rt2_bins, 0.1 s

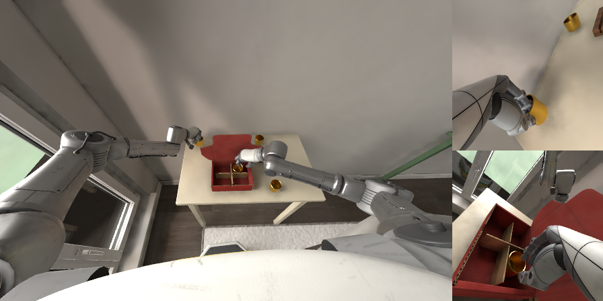R 547 -148 104, 18 0 -98, 41 91 7, 21, tips 15 32 135, 26 69 136, 7 69 135, -11 44 71. L 761 116 83, 20 8 -98, -77 62 -11, 0, tips 17 -42 133, 26 -57 135, 10 -57 136, -11 -47 60. Base. Head -6 53. Camera 132 -8 799, 60 -6 -80, -10 -99 0

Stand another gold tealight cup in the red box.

0 118 115 130 131 133 124 203 128 128 128 128 128 128 128 128 128 128 128 128 111 133 133 128 127 120 254 128 128 128 128 128 128 127 129 127 128 128 128 128 128 128 128 128
